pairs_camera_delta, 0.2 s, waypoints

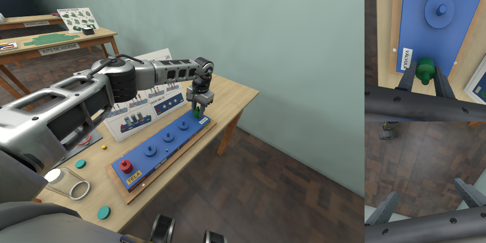R 491 101 232, 0 69 72, 17 -71 68, 110. L 73 -45 601, 0 70 72, -71 -51 49, 34. Base. Head 15 46. Camera 465, 0 -70 -72

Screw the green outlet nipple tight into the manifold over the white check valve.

R: position x=+0 y=+1 z=+0 rotation rx=-0.1 ry=+0.0 rz=-0.5 | L: position x=+1 y=+0 z=-1 rotation rx=+0.0 ry=+0.5 rz=+0.5 grip=+12 | base forward=+0 left=+0 turn_left=+0.0 | head pan=-0.9 tilt=-0.6
